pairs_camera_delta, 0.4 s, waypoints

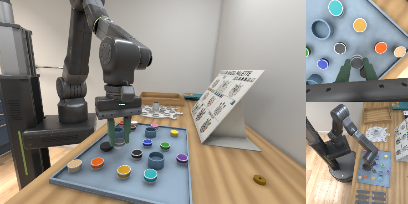R -93 104 388, -4 97 22, -86 8 -50, 29. Camera 249, 5 -97 -22

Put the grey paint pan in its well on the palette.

position x=+50 y=-61 z=+136 rotation rx=+0.7 ry=-13.8 rz=-3.3 grip=-29
